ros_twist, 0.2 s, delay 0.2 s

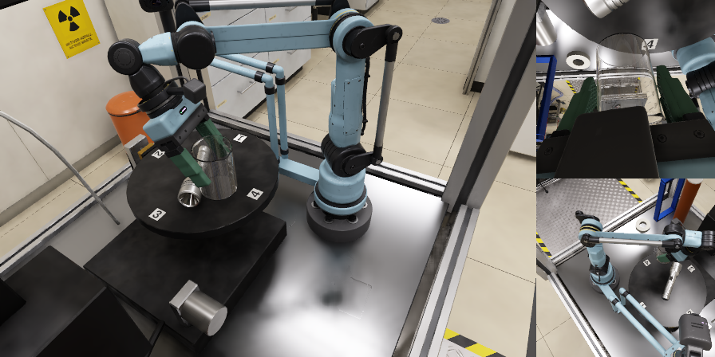R 233 -152 295, -11 45 -89, -97 -23 0, 71. Camera 556 212 694, -58 -44 -68, -54 84 -8

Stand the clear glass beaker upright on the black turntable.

twist: {linear: {x: -0.003, y: 0.005, z: -0.090}, angular: {x: 0.00, y: 0.00, z: 0.00}}
gripper: {position: 0.068}
